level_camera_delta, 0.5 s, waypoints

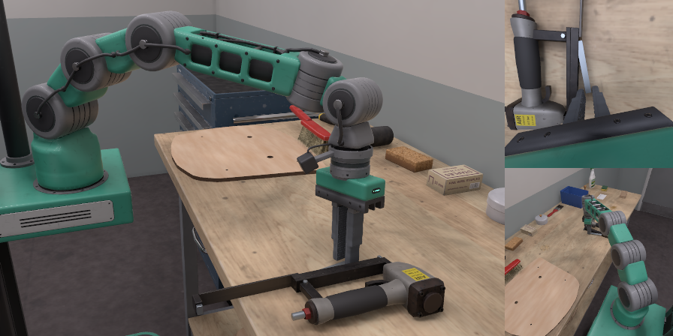R 164 446 697, 2 99 -12, -58 11 81, 16. Camera 1370, 0 38 92, 100 -1 0

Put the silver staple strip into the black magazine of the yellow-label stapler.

R468490497496514495484
